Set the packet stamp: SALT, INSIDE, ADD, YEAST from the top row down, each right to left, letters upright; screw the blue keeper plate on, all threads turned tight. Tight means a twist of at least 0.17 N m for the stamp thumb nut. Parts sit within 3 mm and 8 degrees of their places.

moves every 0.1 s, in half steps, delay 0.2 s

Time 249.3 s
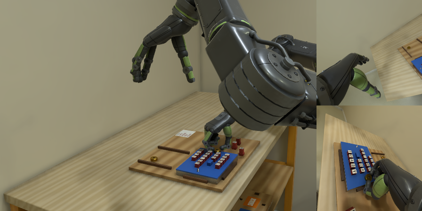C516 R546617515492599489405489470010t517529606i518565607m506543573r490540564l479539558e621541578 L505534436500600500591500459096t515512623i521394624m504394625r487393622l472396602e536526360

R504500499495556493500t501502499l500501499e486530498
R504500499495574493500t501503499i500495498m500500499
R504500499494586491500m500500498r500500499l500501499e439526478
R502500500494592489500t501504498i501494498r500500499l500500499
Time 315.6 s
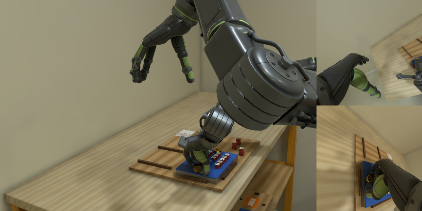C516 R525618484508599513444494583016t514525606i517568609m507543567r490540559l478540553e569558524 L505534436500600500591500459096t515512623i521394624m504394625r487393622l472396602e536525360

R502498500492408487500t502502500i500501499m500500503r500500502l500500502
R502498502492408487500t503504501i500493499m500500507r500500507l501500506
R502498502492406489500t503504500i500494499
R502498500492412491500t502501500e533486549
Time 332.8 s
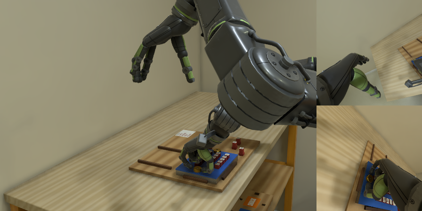C516 R526618483506599511425497566017t515524607i518569608m507543568r490540560l478541553e571558531 L505534435500600500591500459096t515512623i521394624m504394625r487393622l472396602e536525360

R502466502l500500502
R502448502498494500500t500495500i499505500
R502430502492480503500r500500502l500500502
R503416504489468504500e519450550
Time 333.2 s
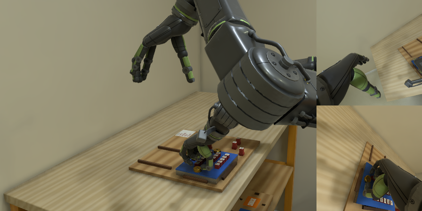C516 R525614483505599510425497566017t517524607i517569608m507543573r490541564l478539557e571557531 L505534435500600500591500459096t515512623i521394624m504394625r487393622l472396602e536525360

R505414505485460505500r500499501e526452556
R505422503487462504500l501500501e527466548
R502442502492478501500e517472528
R502462500496492501500e505482507
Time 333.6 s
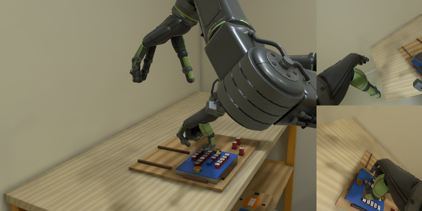C516 R526595483501600502411500545024t517519607i516574608m507543574r490541566l478539559e576546543 L505534435500600500591500459096t515512623i521394624m504394625r487393622l472396602e536525360

R502482500
hold
hold
hold
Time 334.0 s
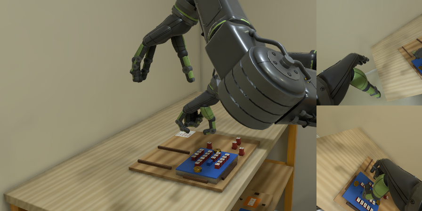C516 R525588483500600500408500539024t517519607i516574608m507543574r490540566l479539559e577543545 L505534435500600500591500459096t515512623i521394624m504394625r487393622l472396602e536525360

hold
hold
hold
hold
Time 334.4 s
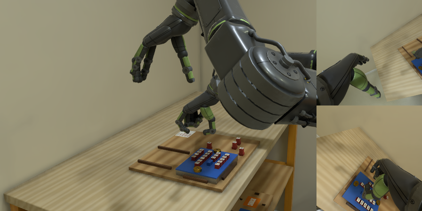C516 R526588483500600500408500539024t517519607i516574608m507543574r490540566l479539559e577543545 L505534435500600500591500459096t515512623i521394624m504394625r487393622l472396602e536525360

hold
hold
hold
hold
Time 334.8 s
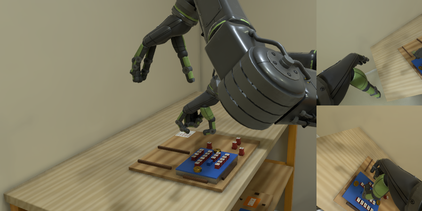C516 R526588483500600500408500539024t517519607i516574608m507543574r490540566l479539559e577543545 L505534435500600500591500459096t515512623i521394624m504394625r487393622l472396602e536525360

hold
hold
hold
hold
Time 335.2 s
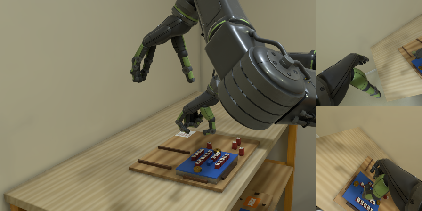C516 R526588483500600500408500539024t517519607i516574608m507543574r490540566l479539559e577543545 L505534435500600500591500459096t515512623i521394624m504394625r487393622l472396602e536525360

done
